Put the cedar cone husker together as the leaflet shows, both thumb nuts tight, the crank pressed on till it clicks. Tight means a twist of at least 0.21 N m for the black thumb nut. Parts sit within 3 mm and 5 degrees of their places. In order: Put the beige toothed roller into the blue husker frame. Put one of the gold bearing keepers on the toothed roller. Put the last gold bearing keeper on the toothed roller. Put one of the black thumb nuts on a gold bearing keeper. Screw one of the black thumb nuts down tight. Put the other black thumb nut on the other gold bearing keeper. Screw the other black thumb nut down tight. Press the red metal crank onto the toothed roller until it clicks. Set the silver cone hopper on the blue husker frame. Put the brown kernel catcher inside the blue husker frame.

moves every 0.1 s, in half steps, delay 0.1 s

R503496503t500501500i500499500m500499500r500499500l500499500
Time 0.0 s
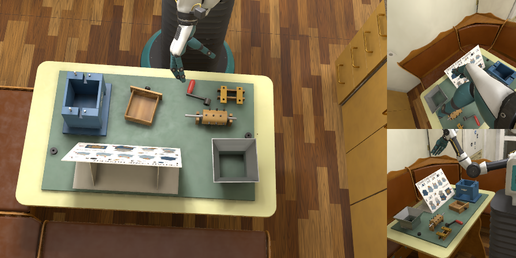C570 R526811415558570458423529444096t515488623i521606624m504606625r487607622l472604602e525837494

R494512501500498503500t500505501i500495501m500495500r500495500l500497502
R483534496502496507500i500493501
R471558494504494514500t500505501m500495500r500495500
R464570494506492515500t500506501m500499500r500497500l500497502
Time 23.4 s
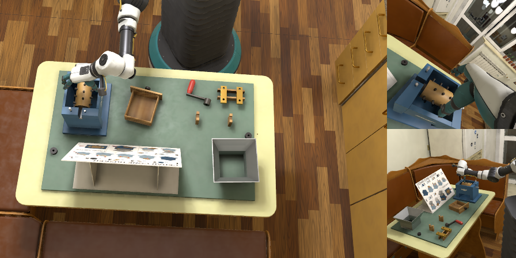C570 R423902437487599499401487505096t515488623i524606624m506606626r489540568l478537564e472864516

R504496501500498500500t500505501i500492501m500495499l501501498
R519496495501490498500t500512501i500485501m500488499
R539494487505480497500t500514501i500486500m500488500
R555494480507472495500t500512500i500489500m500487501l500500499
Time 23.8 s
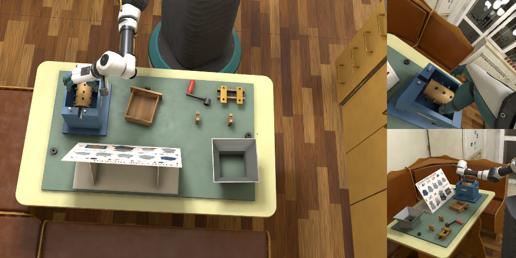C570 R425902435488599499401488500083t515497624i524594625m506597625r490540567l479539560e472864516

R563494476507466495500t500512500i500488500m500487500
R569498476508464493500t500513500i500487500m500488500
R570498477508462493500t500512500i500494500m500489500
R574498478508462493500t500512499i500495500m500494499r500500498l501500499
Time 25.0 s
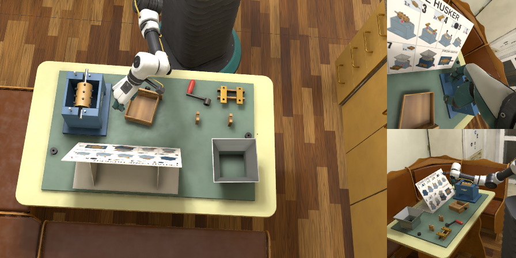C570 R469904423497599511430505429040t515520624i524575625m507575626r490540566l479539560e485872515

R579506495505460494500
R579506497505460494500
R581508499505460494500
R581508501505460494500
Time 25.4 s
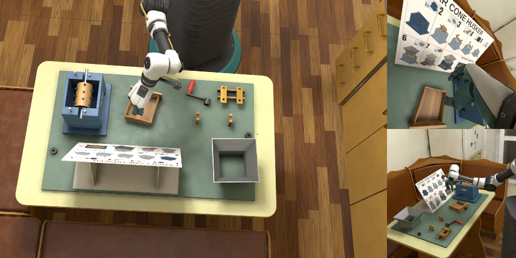C570 R485906422497599514452511413042t515518624i524575625m507576626r490540566l479539560e491875515

R581508504505460494500
R582508507502460494500
R581508509502462494500
R578510512502462494500
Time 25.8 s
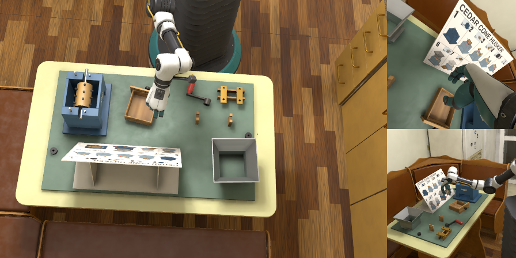C570 R502909422497599516479515403042t515518624i524575625m507576626r490540566l479539560e497877516

R580510513502460494500
R580512516502460494500
R581510517502460494500
R579510520501460496500
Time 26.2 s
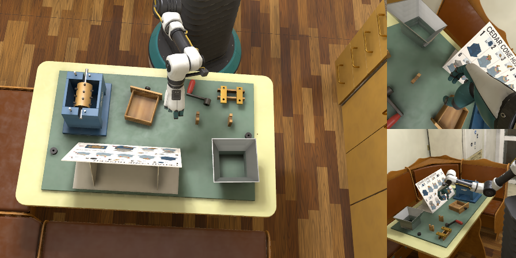C570 R517912425496598517506517402042t515518624i524575625m507576626r490540566l479539560e504879517

R582512523499460494500
R579514526499460494500
R578512527501460493500
R577512529499460494500
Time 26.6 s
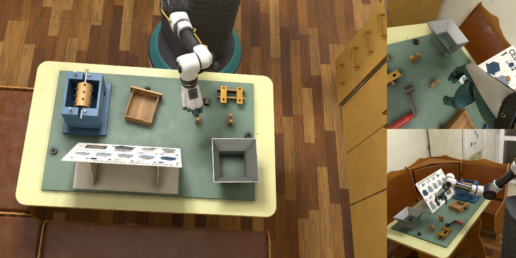C570 R533915429495599516534517408042t515518624i524575625m507576626r490540566l479539560e510882519

R579512530499460494500
R577514532499460494500
R573514534499460494500
R573514536498460493500
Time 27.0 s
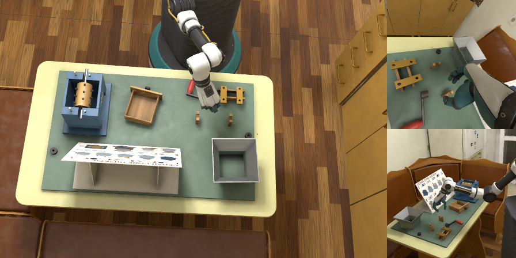C570 R549918435494599514559515421042t515518624i524575625m507576626r490540566l479539560e517883521

R572514538497460495500
R569514538497462495500
R567514539497462495500
R564516539495460493500
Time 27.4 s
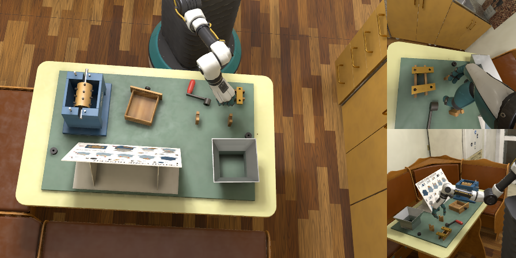C570 R563922442494599510579511440042t515518624i524575625m507576626r490540566l479539560e524885524

R561518539495460493500
R558518539495460493500
R554516538495462493500
R546508535495462493500
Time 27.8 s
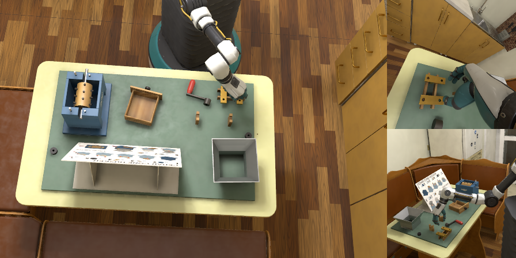C570 R575926449496600506593505464042t515518624i524575625m507576626r490540566l479539560e530885527

R539500532494462495500
R534500528494464495500
R528510525494468495500
R517528517497480497500
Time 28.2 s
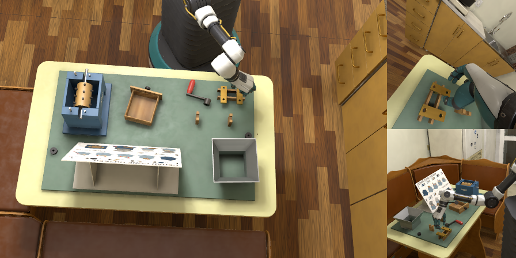C570 R583928455499600501599501489042t515518624i524575625m507576626r490540566l479539560e534885528

R508540509498490499500
R502532504
hold
hold
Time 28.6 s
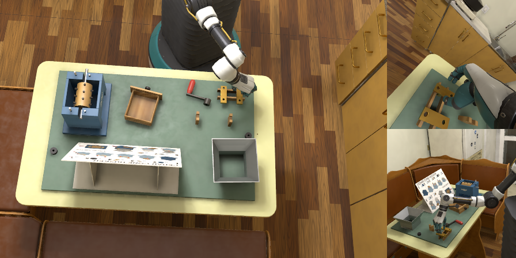C570 R585934456500600500600500496042t515518624i524575625m507576626r490540566l479539560e535885528

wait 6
R502498501
hold
hold
hold
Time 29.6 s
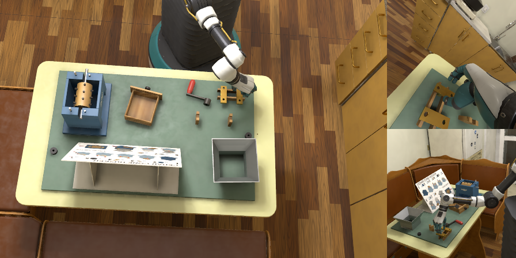C570 R585935456500600500600500496042t515518624i524575625m507576626r490540566l479539560e535885528

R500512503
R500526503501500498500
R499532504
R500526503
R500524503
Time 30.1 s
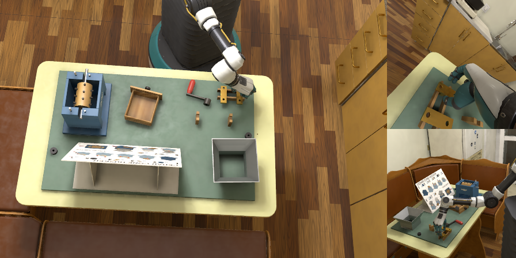C570 R585940456501600501600499496042t515518624i524575625m507576626r490540566l479539560e534884528

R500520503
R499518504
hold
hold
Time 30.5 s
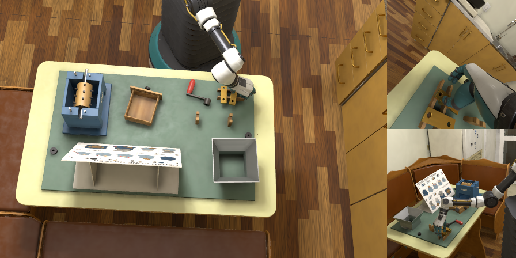C570 R585941456500600500600500496043t516517624i524575625m507576626r490540566l479539560e535884527

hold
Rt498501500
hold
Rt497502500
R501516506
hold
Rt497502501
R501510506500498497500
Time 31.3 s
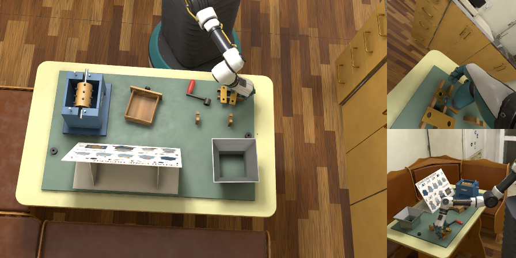C570 R585941456499600500600501496043t516517624i524575625m507576626r490540566l479539560e535883527

R501498506t496502501
R499486504
R500472503t497502500
R500462503t501500499
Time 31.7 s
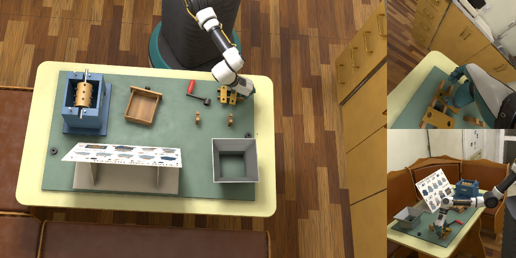C570 R585940456500600500600500497041t513519625i524575625m507576626r490540566l479539560e535884528

R499462504t502499499
R499470504
Rt501499500
hold
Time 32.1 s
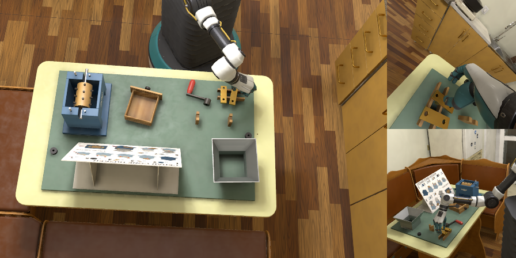C570 R584934456501600500600499497042t514519624i524575625m507576626r490540566l479539560e534885528

hold
R499494494500510500500t501488500i500512500m500512500
R496492489500520500500t501476500i500524500m500524500
R491490485499528502500t500476500m500523500
R491490482499532502500
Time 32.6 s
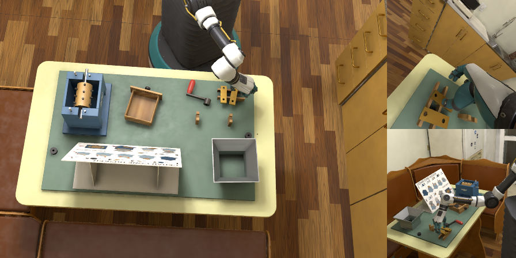C570 R584933455501600500600499490067t515506625i524589626m507588626r490540566l479539560e534885529

R491490482497534500500i500505500
R490490481498534499500
R488490480498536499500
R488486480497536500500
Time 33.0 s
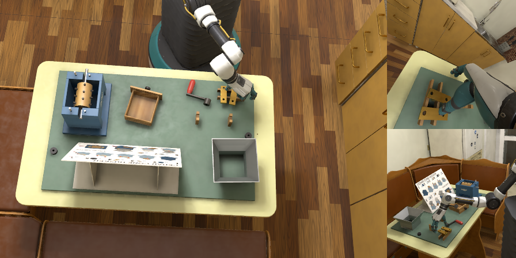C570 R582932450501600499594499465095t515492624i524602625m507601626r490540566l479539560e533887531

R487488481499536502500
R487490481497536500500
R487490481498536499500
R487490484498534499500
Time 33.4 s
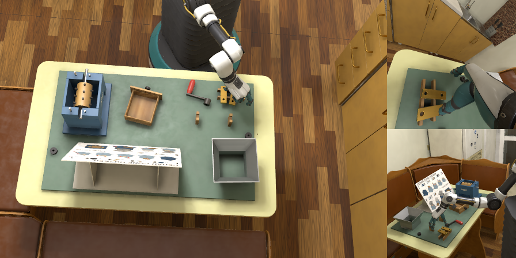C570 R579930445500600498582499442095t515492624i524602626m507601626r490540566l479539560e533889534

R486488486498532499500
R489490488497526500500
R494492495497516500500
R498496499
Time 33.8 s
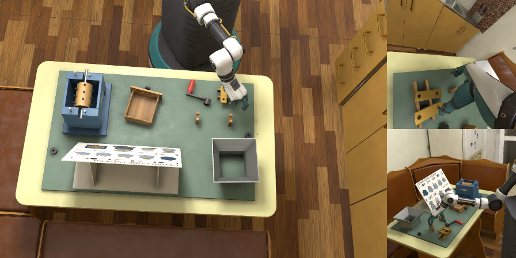C570 R576929443501600498569498428095t515492624i524602626m507601626r490540566l479539560e533889535

hold
hold
hold
B496502500
B486508500
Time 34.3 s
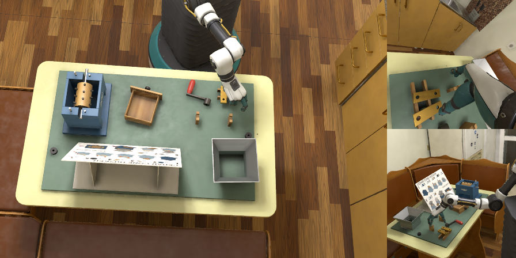C570 R576929442501600497567497426095t515492624i524602626m507601626r490540566l479539560e533889535

B473515501
B464520501
B463520501
B473515501
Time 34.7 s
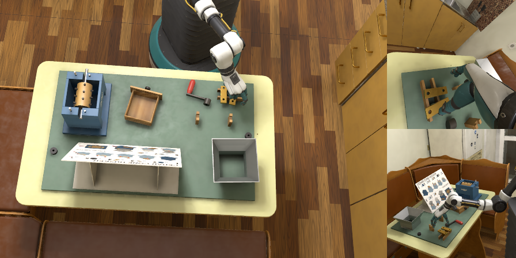C570 R577929455501600497568497426095t515492624i524602626m507601626r490540566l479539560e534890551

hold
hold
hold
hold
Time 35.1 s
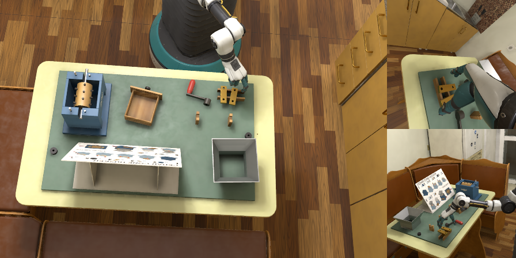C570 R577929461501600497568497426095t515492624i524602626m507601626r490540566l479539560e534889553

hold
hold
hold
hold
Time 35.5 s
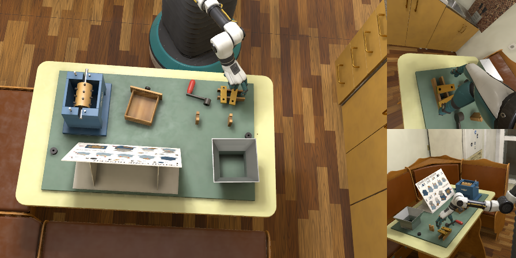C570 R577929460501600497568497426095t515492624i524602626m507601626r490540566l479539560e534890553

hold
hold
R500496500500502500500
R496494499500510500500
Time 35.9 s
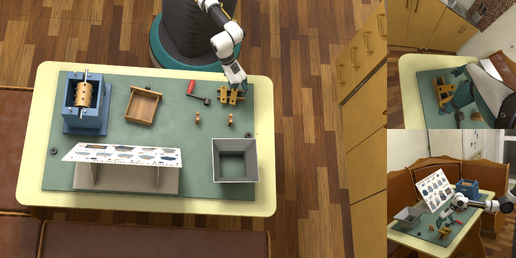C570 R577929460501600497568497426095t515492624i524602626m507601626r490540566l479539560e534889553

R493492497500520500500
R488492493502528501500
R486490489503534500500
R484490487503538500500
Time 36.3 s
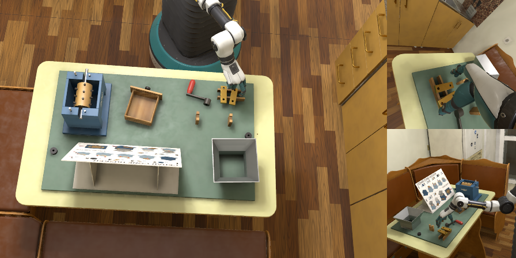C570 R575928459500600497558498419095t515492624i524602626m507601626r490540566l479539560e535889554

R483492489502540501500
R483492489500540500500
R483492489500540500500
R482496491500538500500
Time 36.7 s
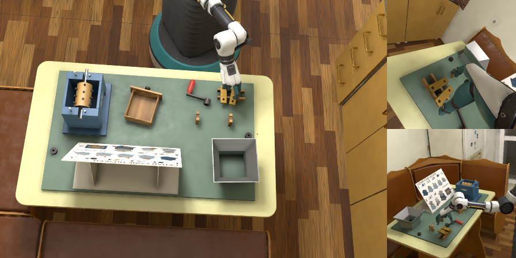C570 R572927456500600499534499406095t515492624i524602626m507601626r490540566l479539560e537889554

R484500492500538500500
R485508496500536500500
R488516498500534500500
R492530501502524501500
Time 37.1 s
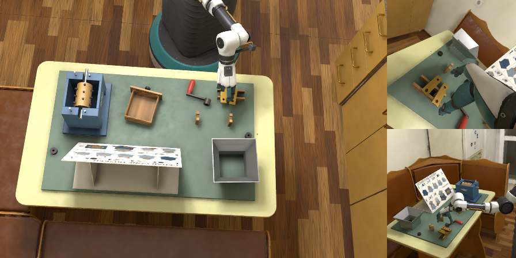C570 R568928454501600499508499400095t515492624i524602626m507601626r490540566l479539560e538888553

R496536502500514500500
R497528503
R500510503500502500500
hold
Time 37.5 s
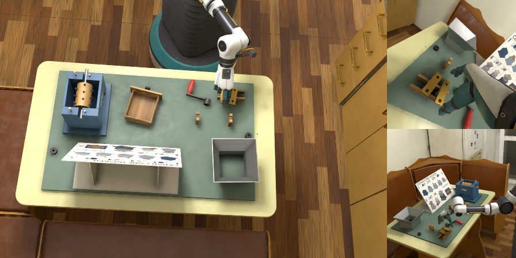C570 R567935454501600500496500400095t515492624i524602626m507601626r490540566l479539560e539888553

hold
hold
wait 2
R499510502
R499524502
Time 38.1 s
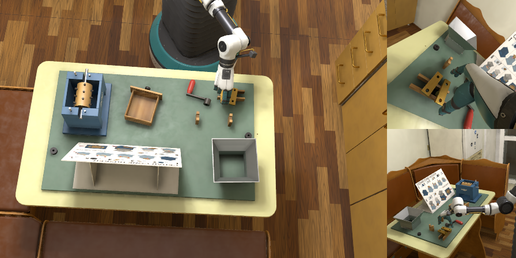C570 R567935454501600500496500400095t515492624i524602626m507601626r490540566l479539560e539888553

R499530502
R500526503
R500520503
R500518503
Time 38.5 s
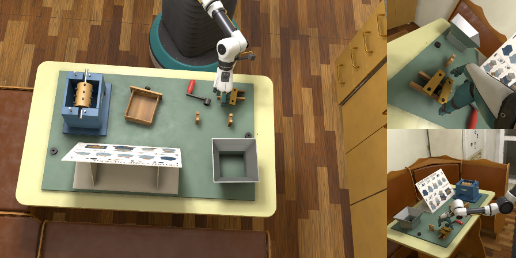C570 R567940454500600500496500400095t515492624i524602626m507601626r490540566l479539560e539888553

R500510503
hold
hold
hold
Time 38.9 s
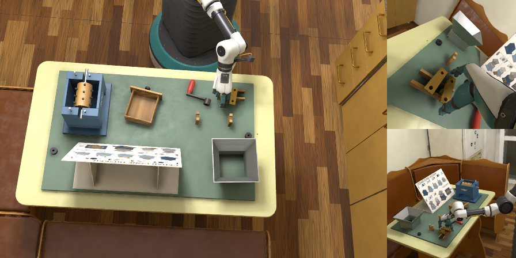C570 R567943454501600500496500400095t515492624i524602626m507601626r490540566l479539560e539888553

Rt500505500i500497500m500496500
hold
Rt500505500i500497500m500496500
Rt500504500i500497500m500496500
Rt500505500i500496500m500496500
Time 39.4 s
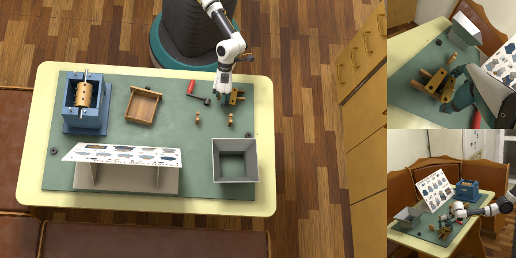C570 R567943454501600500496500400085t515498624i524598626m507597626r490540566l479539560e539888553

Rt500505500m500496500
Rt500505500i500497500m500496500
Rt500499500i500497500m500500499
Rt500501500i500502500
Rt500509501i500499500m500496500r500500499l500500499
Rt501518500i499494500m500492500r500500497l500500497
Rt501523500i499490501m500489500l501500497
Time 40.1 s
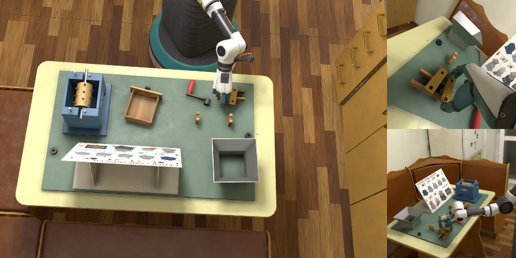C570 R567943454501600500496500400076t515503625i524594626m507594625r490540565l478539559e539888553

R502492501t501521499r500500497
R502484501t501521499i500490501m500488499r500500497l501501498
R502474501l501501498
R500468503r500500497l500500498
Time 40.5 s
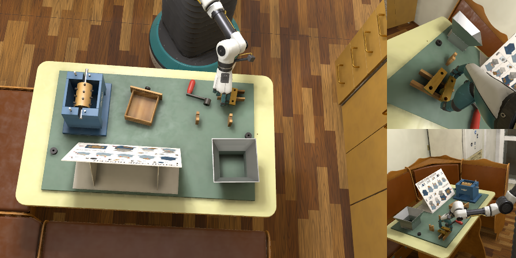C570 R567942454501600500496500400075t515504625i524594626m507594625r490540562l479540556e539888553

R500466503t500521499l500500498
R500468503r500501497l500500498
R502474501
Rr500501498l500501498
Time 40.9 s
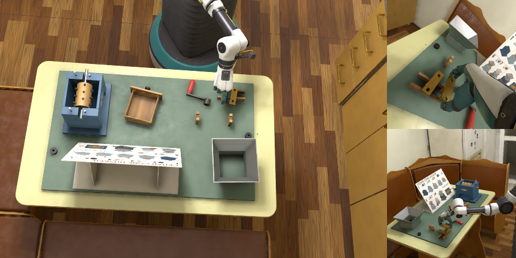C570 R567937454501600500496500400075t515504625i524593626m507593625r490541558l479540553e539888553

R502492501
hold
Rr500501499l500501499
R494492501500502500500
R471484494502508501500
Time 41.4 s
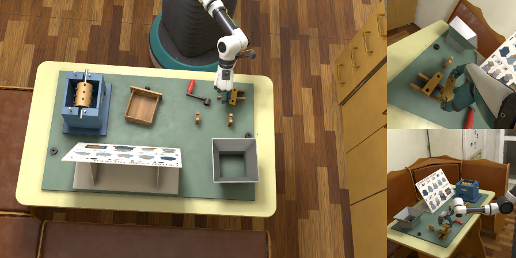C570 R567936454501600500496500400075t515504625i524593626m507593625r490541557l478541551e539888553

R443474487502518501500r499501499
R420468481504524501500
R407468478504528501500
R395466477503530503500
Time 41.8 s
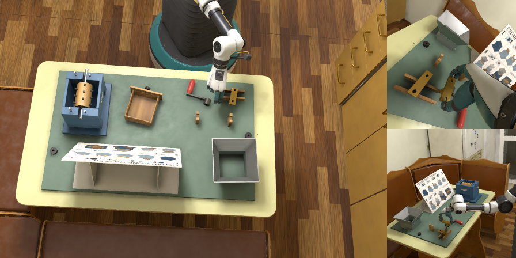C570 R555932451500600503483503401075t515504625i524593626m507593625r489543556l478542551e532888549

R393468480503532503500
R389468482503532503500
R387466483502532504500
R389464485502532504500
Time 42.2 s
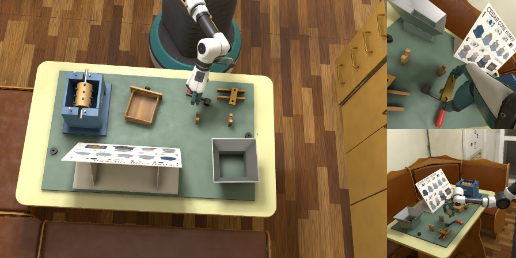C570 R536927447500600504464504407075t515504625i524593626m507593625r489543556l478542551e524887545

R389462487502532504500
R388460489502532504500
R385460492502532504500
R387460496500532503500
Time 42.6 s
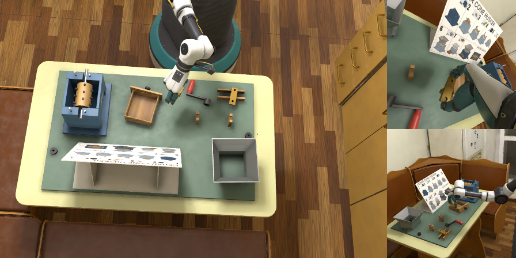C570 R513921443499600506444504417075t515504625i524593626m507593625r489543556l478542551e512884540

R388458499500532503500
R386456500500532503500
R387456503500532503500
R388458507500530503500
